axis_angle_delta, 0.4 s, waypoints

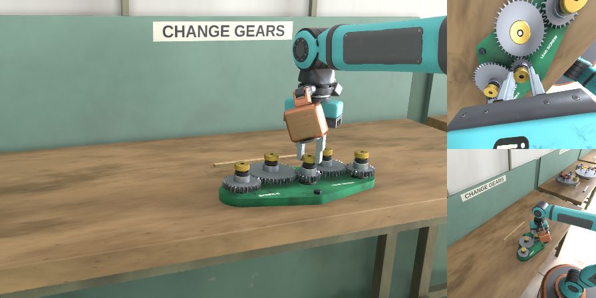R 427 -12 78, 0 1 -100, -85 -53 0, 29. Base. Camera -344 660 408, 82 -49 -30, -51 -86 2

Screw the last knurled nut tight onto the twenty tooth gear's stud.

position: 0.0 0.0 0.0; rotation: -0.01 0.00 -1.00 59.5; gripper: 0.0
base: 0.0 0.0 0.0
